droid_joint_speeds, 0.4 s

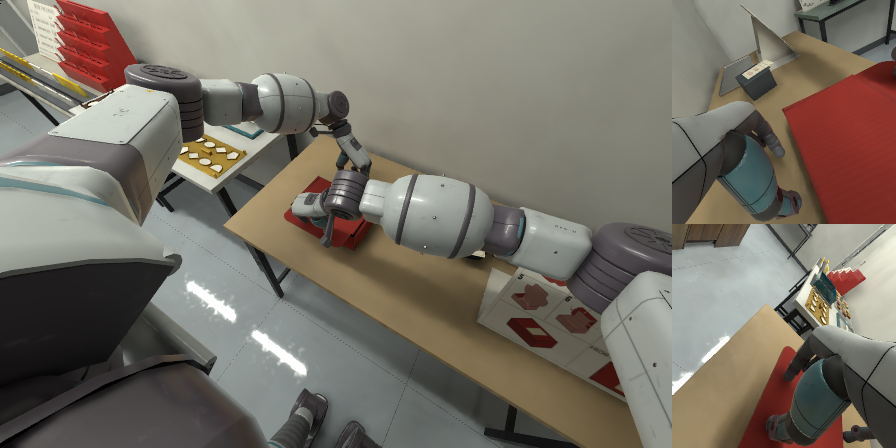R joints 84 8 -99 105 47 -50 13, 464 312 113, 22 1 -97, -2 100 0, 35, tips 21 19 153, 21 96 155, 8 54 93. L joints 87 49 -96 69 126 -67 -81, 697 320 76, -15 1 -99, -1 100 2, 35, tips 21 -20 153, 22 -95 154, 8 -54 93. Torso joints 534. Base. Camera 133 37 720, 49 30 -82, 52 -85 0

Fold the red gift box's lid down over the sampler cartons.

[-0.16, -0.02, -0.10, 0.01, -0.53, -0.05, 0.14, 0.70, 0.000, 0.000, 0.000, 0.001, 0.001, 0.002, 0.000, 0.000, 0.000, -0.03, 0.05, 0.01, 0.08, -0.03, 0.06, 0.00, 0.71, 0.000, 0.000, 0.000, 0.000, 0.000, 0.000, 0.000, 0.000, 0.000, -0.001, 0.000, 0.000, 0.000]
